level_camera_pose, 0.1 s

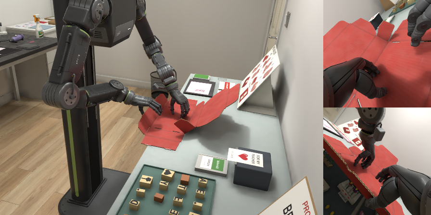R -12 585 1126, 45 89 -1, 89 -45 -2, 56, tips 13 6 105, 18 75 106, 3 75 105, -10 75 102, -23 76 91. L 106 615 1199, 0 100 -1, -76 1 65, 38, tips 14 -15 105, 18 -66 106, 3 -66 106, -11 -66 102, -24 -68 92. Base. Camera 1430, 2 44 90, 100 -5 0
R497646532545589499589455498056t500500500i500500500m500500500r500500500l500500500 L526654550500600499424501565038t500500500i500500500m500500500r500500500l500500500 B500500500

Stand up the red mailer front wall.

R504654531532595499595468498081t499483498i500511500m500515500r500513500l500512495 L526656550500600500424500565044t494507500i499500499m501501501
